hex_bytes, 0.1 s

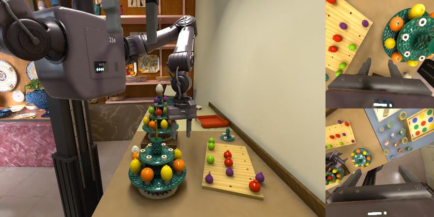R -46 -62 314, 0 100 0, -40 0 -92, 110. L 69 269 611, 0 100 0, -98 -1 -20, 50. Base. Camera 1290, -1 25 97, 100 2 0

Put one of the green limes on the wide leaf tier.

8008008008008008000008146FA89F80D8138268CB800800800
